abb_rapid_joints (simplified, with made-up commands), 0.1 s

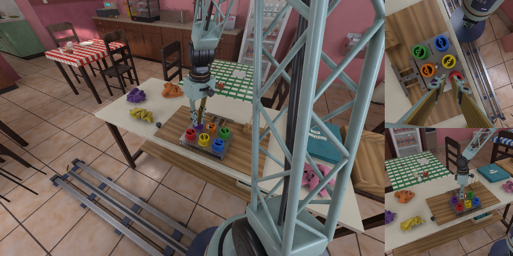R joints 7 21 127 1 32 -18, 592 -69 177, 1 0 -100, -18 98 0, 22. Torso joints 67. Base. Head -22 44. Camera 55 180 700, 66 -27 -70, -38 -93 0
MoveAbsJ [7.2,20.7,126.6,0.6,32.1,-17.9], v10, fine, tool0;
g_MoveTo 21.7;
Set_torso [67.3];
Set_base [0.0,0.0,0.0];
Set_head [-22.1,44.5];

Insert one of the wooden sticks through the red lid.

MoveAbsJ [12.5,19.6,125.9,0.1,34.3,-22.7], v400, fine, tool0;
Set_base [0.2,0.3,0.0];
Set_head [-22.0,44.5];
